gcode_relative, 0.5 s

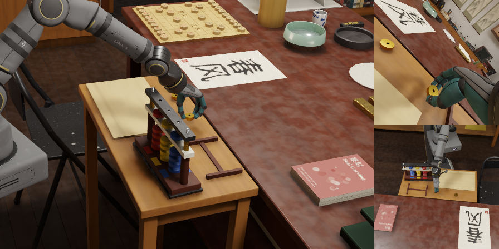R 591 -165 38, 0 0 -100, 93 -36 0, 22, tips 13 23 104, 20 57 105, 5 57 105. Base. Camera -472 -1236 944, 60 60 -53, 74 -67 6

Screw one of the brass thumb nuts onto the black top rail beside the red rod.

G91 G1 X-31.1 Y-0.6 Z47.9 A-0.2 B-0.2 C17.5 S6.8
M100 (thumb) 0.1 3.0 -1.2
M100 (index) -0.3 -1.2 0.0
M100 (middle) 0.1 -2.2 -0.2
